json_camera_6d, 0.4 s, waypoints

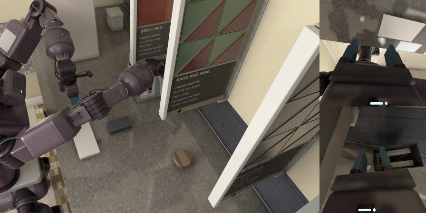R 73 -196 1401, 55 -8 83, 71 57 -42, 34. L -414 -50 1290, -8 64 76, 42 71 -56, 70. Camera 2077, 9 -65 -76
{"right": {"position": [0.073, -0.196, 1.401], "rotation": [0.438, -0.820, -0.369, 0.710, 0.567, -0.418], "gripper": 0.034}, "left": {"position": [-0.414, -0.050, 1.290], "rotation": [0.902, -0.281, 0.328, 0.425, 0.713, -0.558], "gripper": 0.070}}

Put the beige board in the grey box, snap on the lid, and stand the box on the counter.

{"right": {"position": [0.078, -0.193, 1.414], "rotation": [0.432, -0.823, -0.369, 0.717, 0.561, -0.413], "gripper": 0.034}, "left": {"position": [-0.413, -0.050, 1.290], "rotation": [0.902, -0.273, 0.336, 0.424, 0.711, -0.561], "gripper": 0.070}}
